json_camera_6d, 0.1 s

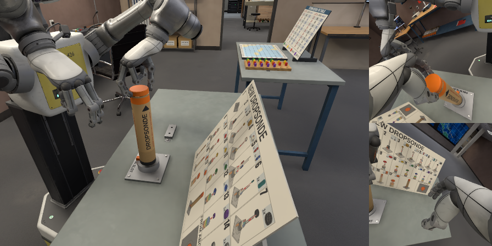R -231 -20 505, 3 86 52, 82 27 -50, 68, tips 12 9 134, 25 92 135, 7 93 135, -11 43 71. L -136 -102 661, 0 85 52, 81 -30 50, 49, tips 13 -17 134, 26 -83 135, 7 -83 135, -11 -46 60. Base. Camera 566, -1 -86 -52
{"right": {"position": [-0.231, -0.020, 0.505], "rotation": [0.565, -0.438, 0.699, 0.824, 0.274, -0.495], "gripper": 0.068, "thumb": [0.012, 0.009, 0.134], "index": [0.025, 0.092, 0.135], "middle": [0.007, 0.093, 0.135], "ring": [-0.011, 0.043, 0.071]}, "left": {"position": [-0.136, -0.102, 0.661], "rotation": [-0.583, -0.421, 0.695, 0.812, -0.304, 0.498], "gripper": 0.049, "thumb": [0.013, -0.017, 0.134], "index": [0.026, -0.083, 0.135], "middle": [0.007, -0.083, 0.135], "ring": [-0.011, -0.046, 0.060]}, "base": [0.000, 0.000, 0.000]}

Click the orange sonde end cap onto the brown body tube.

{"right": {"position": [-0.231, -0.020, 0.505], "rotation": [0.565, -0.437, 0.700, 0.824, 0.274, -0.495], "gripper": 0.068, "thumb": [0.011, 0.008, 0.134], "index": [0.025, 0.092, 0.135], "middle": [0.007, 0.093, 0.135], "ring": [-0.011, 0.043, 0.070]}, "left": {"position": [-0.136, -0.094, 0.667], "rotation": [-0.583, -0.422, 0.694, 0.813, -0.305, 0.497], "gripper": 0.034, "thumb": [0.015, -0.052, 0.124], "index": [0.023, -0.065, 0.132], "middle": [0.007, -0.066, 0.130], "ring": [-0.011, -0.046, 0.060]}, "base": [0.000, 0.000, 0.000]}
